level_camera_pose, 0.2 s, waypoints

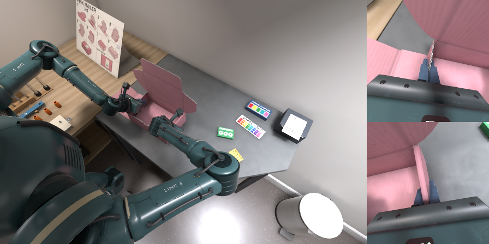R -33 746 397, 29 86 42, 83 0 -56, 9. L -208 733 548, 43 65 62, 82 0 -57, 2. Base. Camera 1594, 0 87 50, 100 0 0
R492687349529586542583500444009 L448683387543565562582500443002 B500500500

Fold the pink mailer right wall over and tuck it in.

R492685350531584545583500444022 L447686387544564564583500444000
